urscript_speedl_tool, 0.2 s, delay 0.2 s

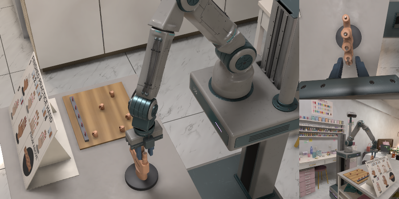R -34 1297 1032, 0 100 0, 90 0 44, 31. Base. Camera 1470, -1 71 70, 100 1 0

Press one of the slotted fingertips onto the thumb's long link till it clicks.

speedl(in_tool([0.000, -0.001, -0.033, 0.00, 0.00, 0.00]), a=5)
rq_move(179)
set_base([0.000, 0.000, 0.00])
